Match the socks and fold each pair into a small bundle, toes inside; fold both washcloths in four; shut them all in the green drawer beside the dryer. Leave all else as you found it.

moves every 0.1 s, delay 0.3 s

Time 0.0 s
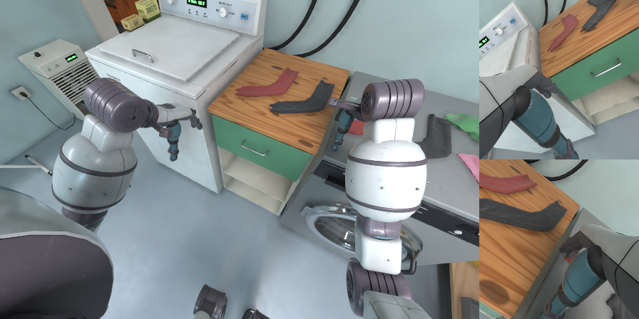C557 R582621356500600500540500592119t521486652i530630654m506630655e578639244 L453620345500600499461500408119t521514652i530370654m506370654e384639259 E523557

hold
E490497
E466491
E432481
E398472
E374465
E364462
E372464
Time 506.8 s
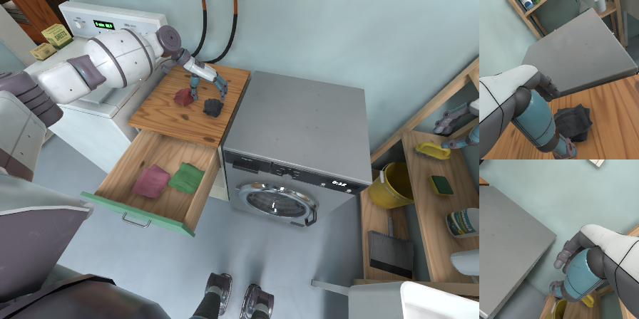C559 R643604331502598517512483598027t521534653i530582654m506582654e649595190 L464643417502600501400502500100t522503653i530382655m506382655e375574330 E517558

hold
L500500500
hold
hold
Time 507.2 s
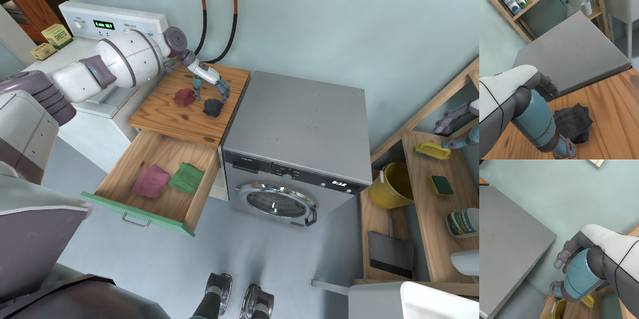C559 R643604331502598517512483598027t521534653i530582654m506582654e649595190 L466646418501600500400501509100t522503653i530382655m506382655e379576332 E517558

hold
L500503500
L500507500
L500512501
L500514502e504503502
L501515501e504503502
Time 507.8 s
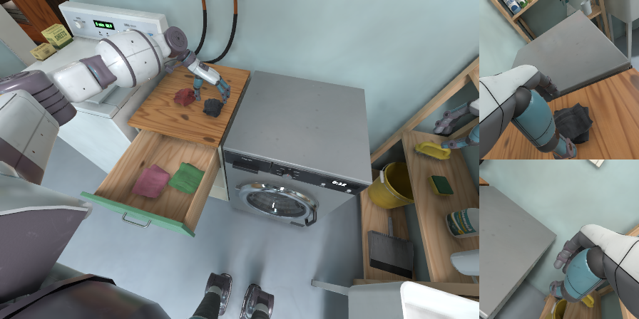C559 R643604331502598517512483598027t521534653i530582654m506582654e649595190 L466646418500600500400500509100t522503653i530382655m506382655e379576332 E517558

L501515501
L501516501
L501516501
L501513500
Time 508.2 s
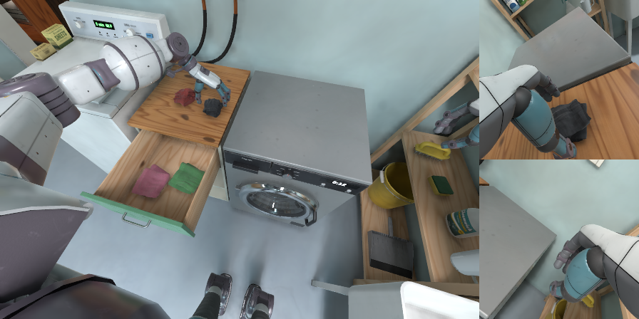C559 R643604331502598517512483598027t521534653i530582654m506582654e649595190 L466651418500600500400500509100t522503653i530382655m506382655e381577332 E517558

L500510500
hold
hold
L500500500
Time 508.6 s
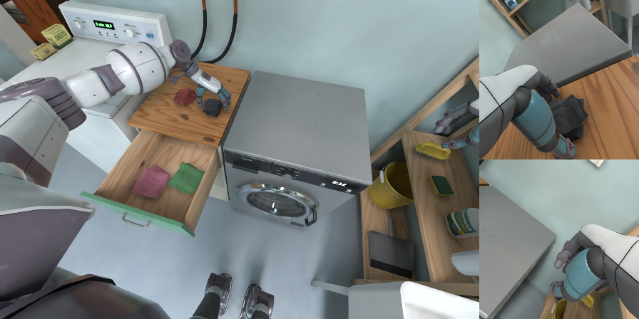C559 R643604331502598517512483598027t521534653i530582654m506582654e649595190 L466657418500600500400500509100t522503653i530382655m506382655e383580333 E517558

hold
hold
Lt500495500i500503500m500503500
Lt500491500i500506500m500507500
Lt500489500i500509500m500510500
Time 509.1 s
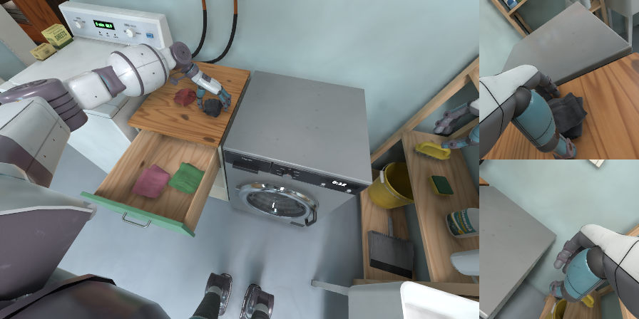C559 R643604331502598517512483598027t521534653i530582654m506582654e649595190 L466658418500600500400500509100t522503653i530382655m506382655e383581333 E517558

Lt499489500i500510500m500511500
Lt499489500i500511500m500511500
Lt500488500i500511500m500511500
Lt500489500i500511500m500512500
Lt500490500i500511500m500512500
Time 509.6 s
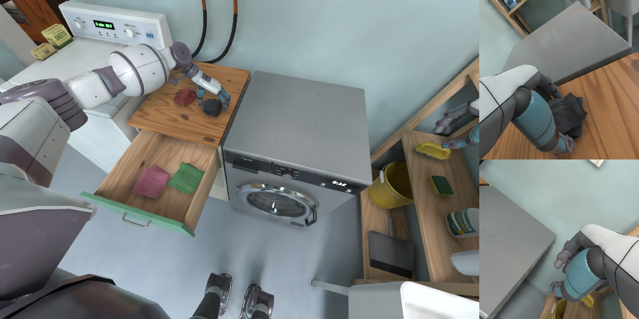C559 R643604331502598517512483598027t521534653i530582654m506582654e649595190 L466658418500600500400500509080t522492653i530391655m506391655e383581333 E517558

Lt500491500i500512500m500511500
Lt500492500i500506500m500505500
Lt500498500i500505500m500504500
Lt500498500
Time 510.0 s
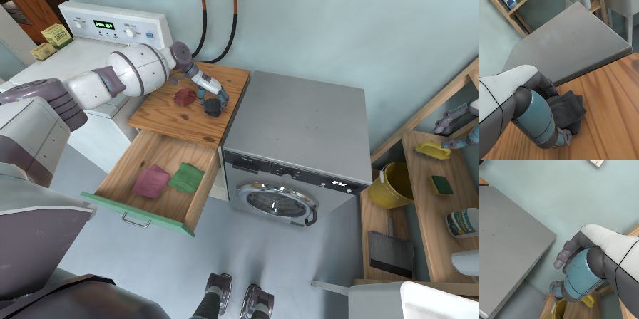C559 R643604331502598517512483598027t521534653i530582654m506582654e649595190 L466658418500600500400500509054t521479653i530404655m506405655e383581333 E517558

Lt500501500m500501500
Lt500496499i500505499m500502499
Lt501492499i500508499m500504499
Lt501491499
Lt500493499i500505499
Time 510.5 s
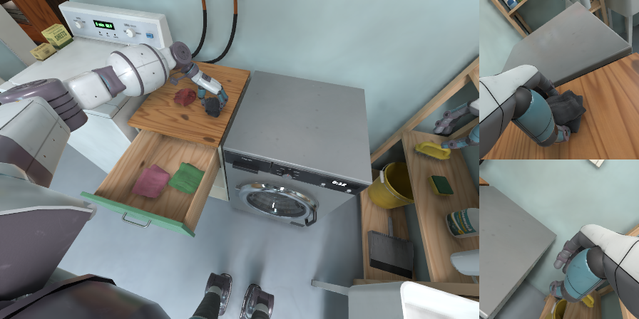C559 R643604331502598517512483598027t521534653i530582654m506582654e649595190 L466658418500600500400500509042t521474653i530411655m506412655e383581333 E517558

Lm500503500
Lt500499500
Lt500501500
Lt500502501i500499501
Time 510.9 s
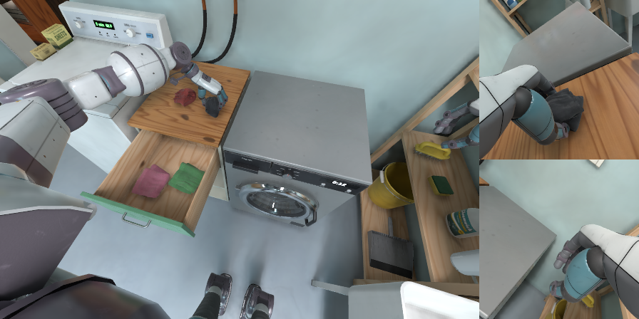C559 R643604331502598517512483598027t521534653i530582654m506582654e649595190 L466658418500600500400500509029t522466652i530418654m506415654e383581332 E517558

hold
Lt500502501
Li500501500
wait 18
L500492500
L499484499
L499478499
L499479498
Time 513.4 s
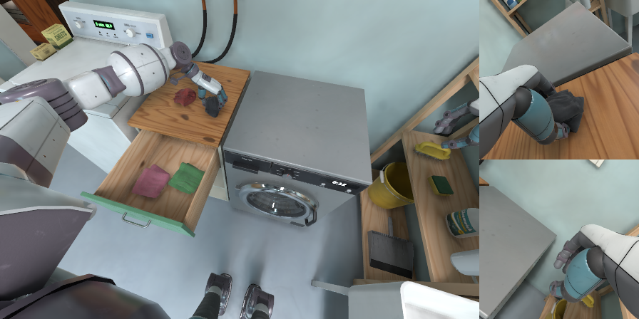C559 R643604331502598517512483598027t521534653i530582654m506582654e649595190 L466658418500600500400500509030t522469653i530419654m506417654e383581333 E517558

L500479498e494489501
L499480499
L499487500
hold
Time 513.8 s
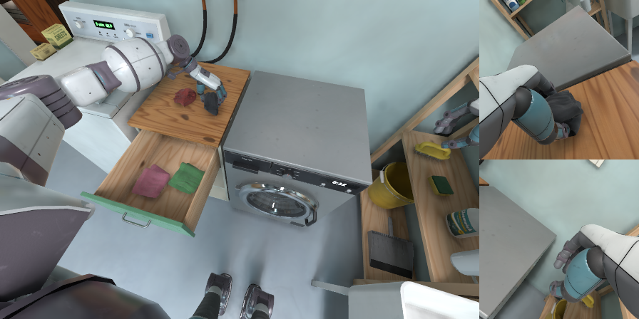C559 R643604331502598517512483598027t521534653i530582654m506582654e649595190 L466651418500600500400500509030t522469653i530419654m506417654e381578332 E517558

hold
L501500500
hold
hold
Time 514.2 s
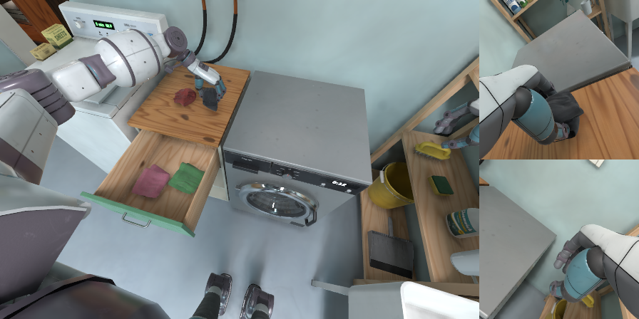C559 R643604331502598517512483598027t521534653i530582654m506582654e649595190 L465646418500600500400500509030t522469653i530419654m506418654e379575332 E517558

hold
hold
hold
hold
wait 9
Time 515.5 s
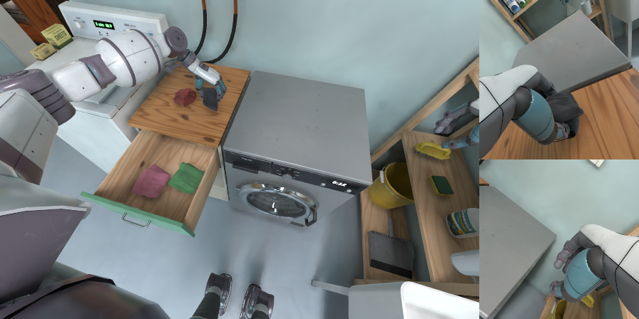C559 R643604331502598517512483598027t521534653i530582654m506582654e649595190 L466646418500600500400500509030t522469653i530419654m506418654e379575332 E517558

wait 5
L497499493500501500500
L493498485500502500500
L488497475499502500500
L485496469499503500500
L482496463499503500500e470491479
L481496459499504500500e468488477
L480497456498504500500
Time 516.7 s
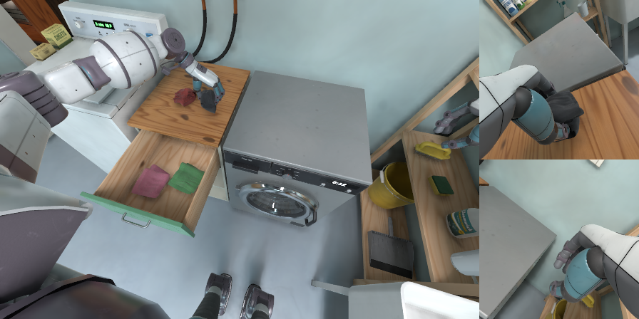C559 R643604331502598517512483598027t521534653i530582654m506582654e649595190 L463645412500600500401500511030t522469653i530419654m506418654e374574329 E517558

L481498456498504500500
L481499457498504500500
L481500457498504500500
L481500457498504500500
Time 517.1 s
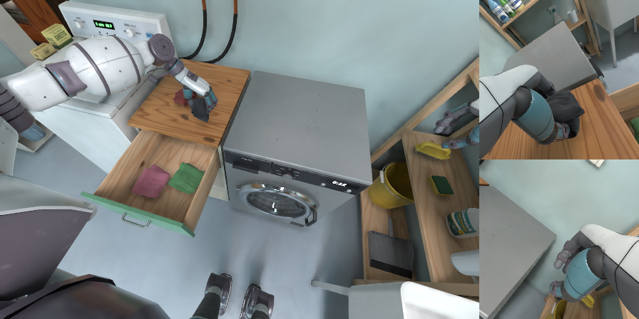C559 R643604331502598517512483598027t521534653i530582654m506582654e649595190 L456644396500600499401500516030t522469653i530419654m506418654e362570320 E517558

L481500457498504500500e476483475
L481501456498504500500
L481502455498505500500
L480505453498506500500
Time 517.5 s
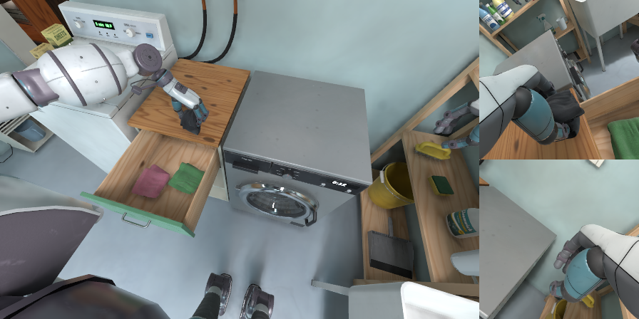C559 R643604331502598517512483598027t521534653i530582654m506582654e649595190 L448643379499600498402500521030t522469653i530419654m506418654e351566309 E517558

L480507453498506500500
L480509454498505500500
L481510455498505501500
L482512457498506501500
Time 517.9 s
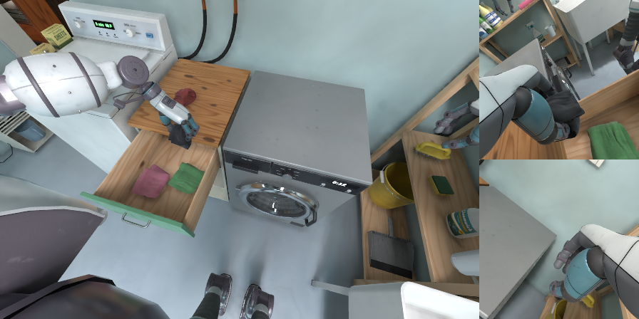C559 R643604331502598517512483598027t521534653i530582654m506582654e649595190 L441644361499600496404500528030t522469653i530419654m506418654e341559298 E517558

L484514460498506500500
L486516464498505500500
L489519468499505501500
L490526471499505501500
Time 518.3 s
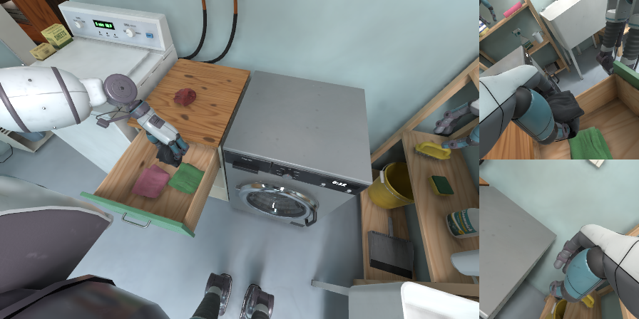C559 R643604331502598517512483598027t521534653i530582654m506582654e649595190 L433648342498600495406500535030t522469653i530419654m506418654e335552288 E517558

L492534473498505501500
L492542475498505501500
L494546478498505501500
L495548483499504500500
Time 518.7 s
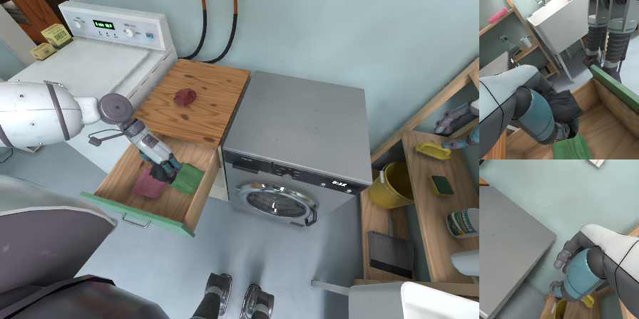C559 R643604331502598517512483598027t521534653i530582654m506582654e649595190 L428656329497600494409500541030t522469653i530419654m506418654e333549283 E517558

L496548488499504500500e508522511
L497547493e510523512
L499545496e510524511
L499542497e510523509
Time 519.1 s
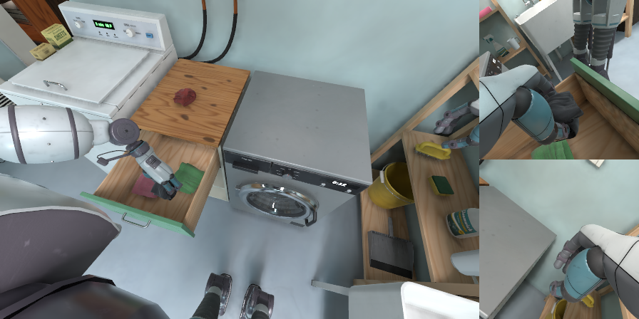C559 R643604331502598517512483598027t521534653i530582654m506582654e649595190 L425673320496600491412500547030t522469653i530419654m506418654e334555285 E517558

L499540496
L500530499
L500523499
L500512500
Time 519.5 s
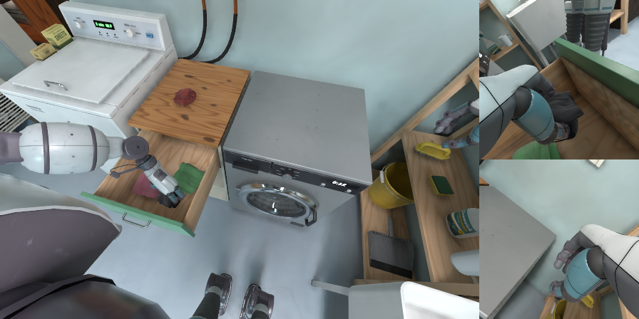C559 R643604331502599517512483598027t521534653i530582654m506582654e649595190 L424692317495599490413501549030t522469653i530419654m506418654e338565290 E517558

hold
hold
hold
hold
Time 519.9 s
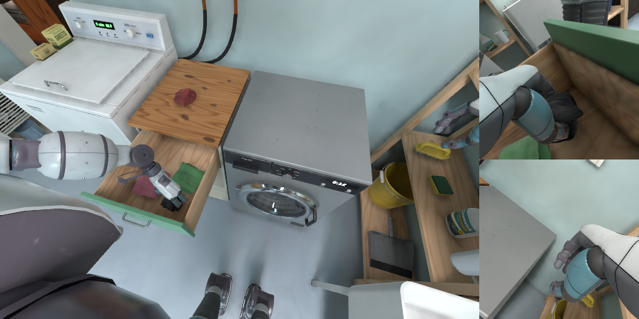C559 R643604331502598517512483598027t521534653i530582654m506582654e649595190 L424702317495599491413500549030t522469653i530419654m506418654e341571292 E517558

hold
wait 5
L500505500
L500510501
L500518501
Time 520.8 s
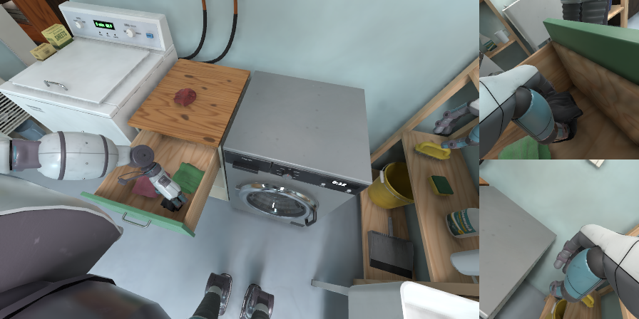C559 R643604331502598517512483598027t521534653i530582654m506582654e649595190 L424702317495600491413500549030t522469653i530419654m506418654e341571292 E517558

L500522501
L500525500
L500523501
L500519501
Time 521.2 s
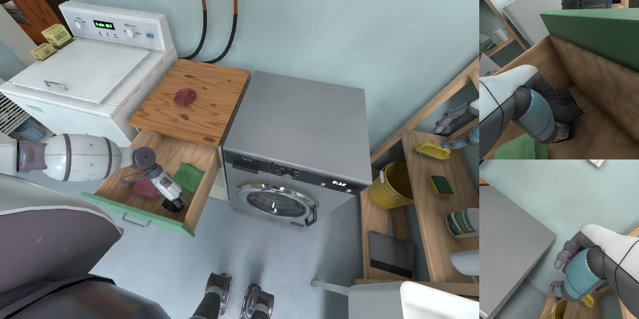C559 R643604331502598517512483598027t521534653i530582654m506582654e649595190 L424707317495599491413500549030t522469653i530419654m506418654e342573292 E517558

L501514500
L500508501
Lm500500501
hold
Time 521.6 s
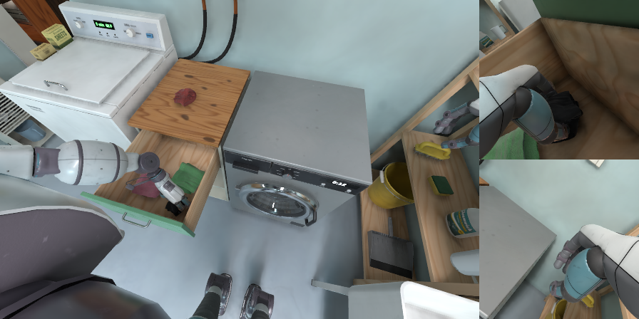C559 R643604331502598517512483598027t521534653i530582654m506582654e649595190 L424716317495599491413501549030t522469653i530419654m506418654e345580293 E517558

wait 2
Li500499500
Lt499503500i500496500m500496501
Lt499512500i500485501m500486501
Lt499520500i500476500m500482501
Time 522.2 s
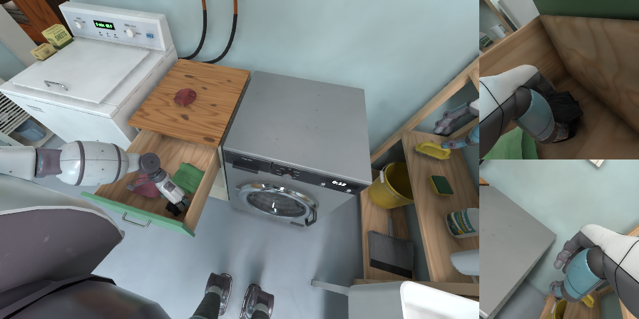C559 R643604331502598517512483598027t521534653i530582654m506582654e649595190 L424716318496600491413501549029t522469653i530419654m506419654e345581294 E517558

Lt500520500i500478500m500476501
Lt500518500m500478501
Lt500514499m500485500
Lt500510499m500489500
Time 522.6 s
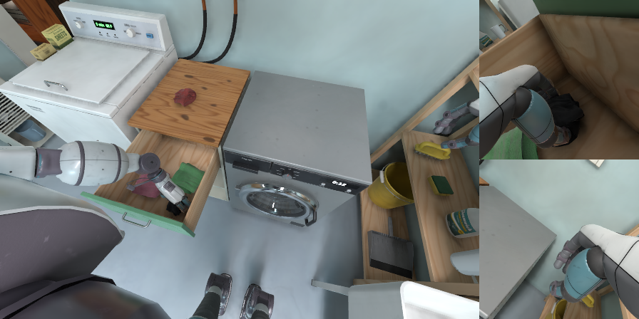C559 R643604331502598517512483598027t521534653i530582654m506582654e649595190 L424717318495600491413500549056t521480653i530402655m506406654e345581294 E517558

hold
hold
Lt500501500m500498501
Lt500500501
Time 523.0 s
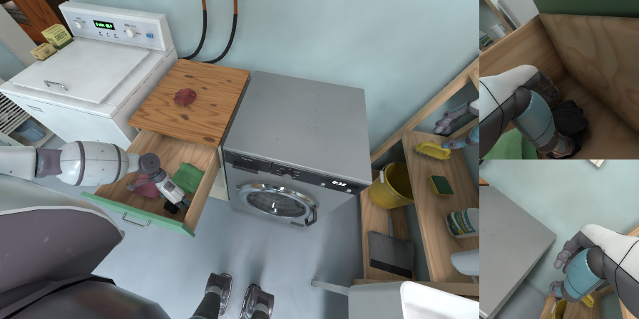C559 R643604331502598517512483598027t521534653i530582654m506582654e649595190 L424717318495600491413500549084t521496653i530393654m506390654e345581294 E517558

Lt500498501m499500501
Lt500497501m499501501
Lt500497500
Lt500496500m500502501
Lt500495500m500503501
hold
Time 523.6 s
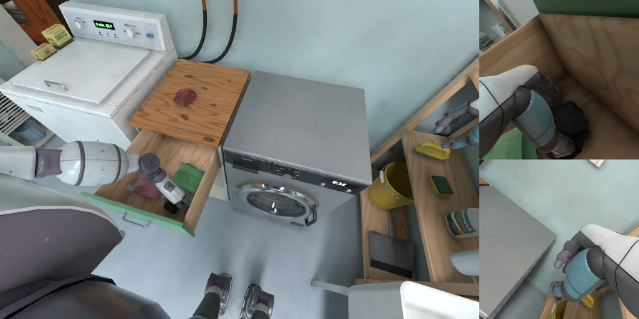C559 R643604331502598517512483598027t521534653i530582654m506582654e649595190 L424717318496600491413500549084t521495653i530393654m506389654e345581294 E517558

Lt500496500m500504501
hold
Lm500504500
Lt499498500m500504500
Lm500505500
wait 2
L498499501t500501501i500498500m500502500
L497495501t500505501i500494500m499498500
L498488502t500507500m500495500
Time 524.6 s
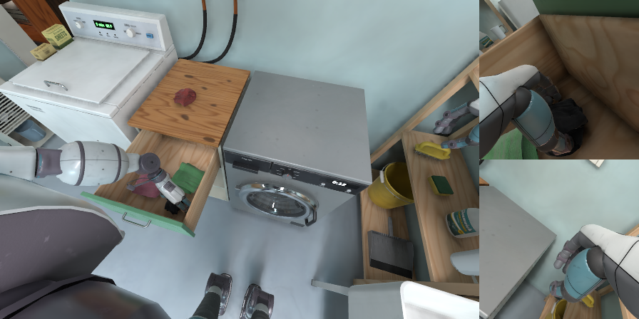C559 R643604331502598517512483598027t521534653i530582654m506582654e649595190 L425716318496600491413501549078t521491653i530393654m506392655e345581294 E517558

L499483502m500494500
L499481502
L499482501
L499482501
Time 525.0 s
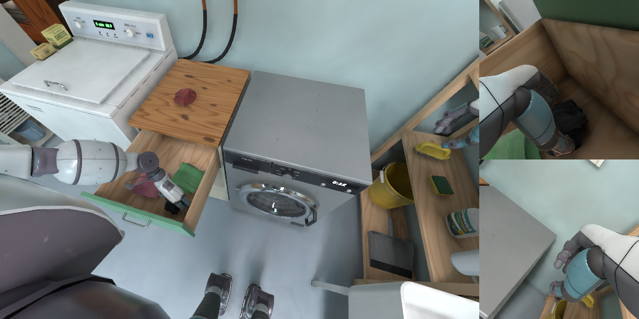C559 R643604331502598517512483598027t521534653i530582654m506582654e649595190 L424713318496600491413500549086t521496654i530388655m506390655e345579293 E517558

L499482501
L500485501e497489501
L500489501
hold
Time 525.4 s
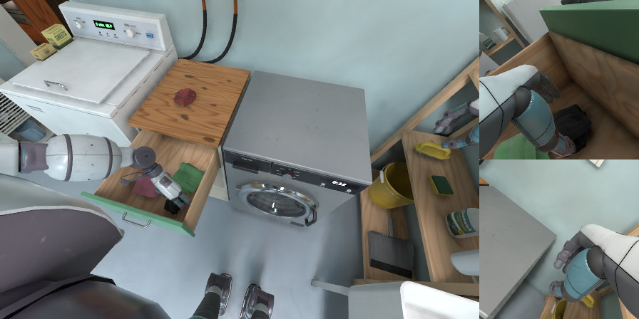C559 R643604331502598517512483598027t521534653i530582654m506582654e649595190 L423706319495600491413500549090t521498653i530387655m506387655e342574292 E517558

hold
hold
L500490500
L500479500
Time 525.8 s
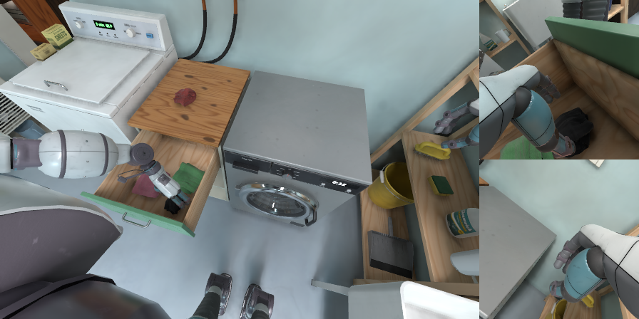C559 R643604331502598517512483598027t521534653i530582654m506582654e649595190 L423702319495600491413500549090t521498653i530387655m506387655e341571292 E517558

L500465502
L500457502
L500452504
L499452505499499500500
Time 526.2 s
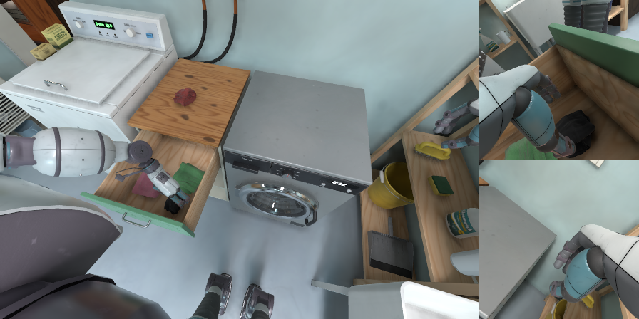C559 R643604331502598517512483598027t521534653i530582654m506582654e649595190 L424697319495600491413500549090t521498653i530387655m506387655e340569291 E517558

L499453508500496500500
L499453511500493500500
L499454514501491499500
L499456517501490499500
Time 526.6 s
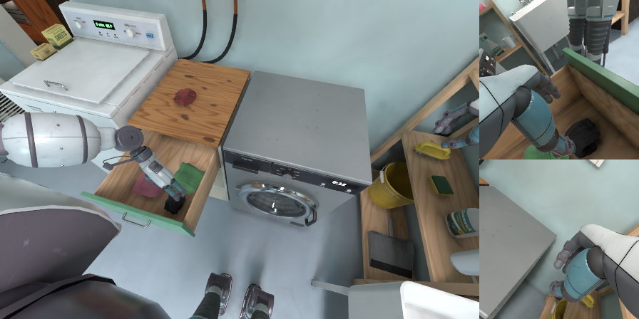C559 R643604331502598517512483598027t521534653i530582654m506582654e649595190 L423678321495600492412500548090t521498653i530387655m506387655e336558287 E517558

L499464515501491499500
L499474513501494499500
L499486508501497499500
hold
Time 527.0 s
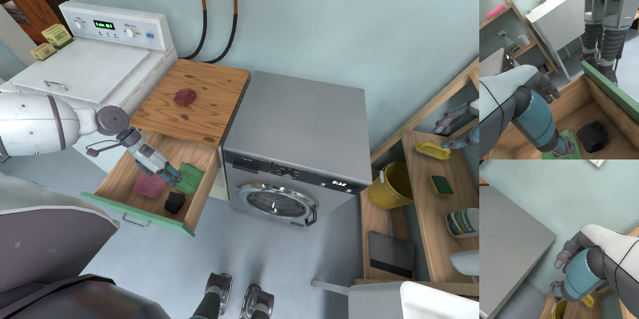C559 R643604331502598517512483598027t521534653i530582654m506582654e649595190 L423660327497600493407499537090t521498653i530387655m506387655e332548282 E517558

hold
hold
hold
L501497507500499500500t500501500i500498500m500498500
L501493517t500505500i500495500m500495500
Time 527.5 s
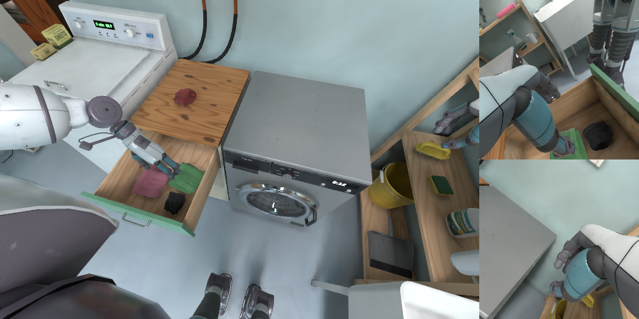C559 R643604331502598517512483598027t521534653i530582654m506582654e649595190 L423655330498600494406500533090t521498653i530387655m506387655e331544279 E517558

L502487529500498500500t500507500i500493500m500493500
L502484536500497500500
L502481544501496500500
L502481548501497500500
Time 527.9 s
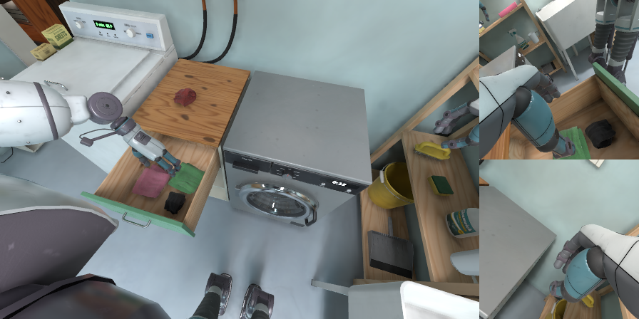C559 R643604331502598517512483598027t521534653i530582654m506582654e649595190 L423653334498600494405500532096t521500653i530384655m506384655e331545281 E517558

L502481551502497500500
L502482552502496500500e511513521
L502483552501496500500e513512524
L502484552501496500500
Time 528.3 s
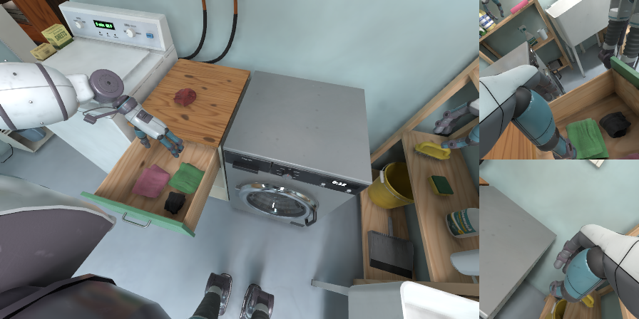C559 R643604331502598517512483598027t521534653i530582654m506582654e649595190 L424645352499600494404500528104t521505653i530380655m506380655e334549286 E517558

L502486552501497500500
L502488552502497500500
L502489552502497500500
L502489553502496500500
